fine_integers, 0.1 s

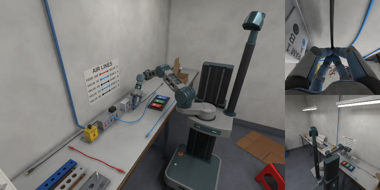R 172 -575 78, 57 9 -81, 46 79 41, 1, tips 0 -12 160, 14 0 159, 0 7 158, -8 0 158. Base. Camera 1150 93 822, -76 -45 -47, -51 86 -1
17201,-57507,7830,7918,24372,3702,60,0,-1241,15964,1405,0,15949,0,719,15810,-843,0,15805,0,0,0

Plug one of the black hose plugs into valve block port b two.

18737,-57903,9318,9776,23522,3211,0,0,2786,12788,-3897,0,10850,0,-4165,10815,4031,0,10880,-7,0,-5
